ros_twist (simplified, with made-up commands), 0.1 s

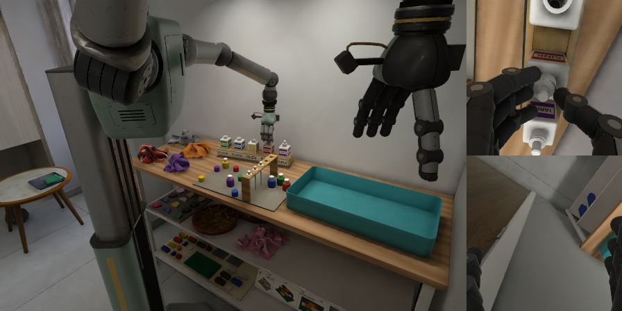R 516 -383 511, 0 0 -100, 0 100 0, 126, tips 0 -75 145, 23 74 147, 0 74 147, -23 74 147. L 455 639 139, -2 -4 -100, 41 91 -5, 20, tips 0 19 145, 23 -12 146, 0 -19 147, -23 -13 146. Base. Camera 289 -753 670, -2 91 -41, 100 0 -5

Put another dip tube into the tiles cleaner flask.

right_twist: {linear: {x: 0.000, y: 0.000, z: 0.000}, angular: {x: 0.00, y: 0.00, z: 0.00}}
right_gripper: {position: 0.126}
right_thumb: {thumb_x: 0.000, thumb_y: 0.000, thumb_z: 0.000}
right_index: {index_x: 0.000, index_y: 0.000, index_z: 0.000}
right_middle: {middle_x: 0.000, middle_y: 0.000, middle_z: 0.000}
right_ring: {ring_x: 0.000, ring_y: 0.000, ring_z: 0.000}
left_twist: {linear: {x: 0.000, y: 0.000, z: 0.000}, angular: {x: 0.00, y: 0.00, z: 0.00}}
left_gripper: {position: 0.020}
left_thumb: {thumb_x: 0.000, thumb_y: 0.000, thumb_z: 0.000}
left_index: {index_x: 0.000, index_y: 0.000, index_z: 0.000}
left_middle: {middle_x: 0.000, middle_y: 0.015, middle_z: 0.005}
left_ring: {ring_x: 0.000, ring_y: 0.000, ring_z: 0.000}
cmd_vel: {linear: {x: 0.000, y: 0.000}, angular: {z: 0.00}}
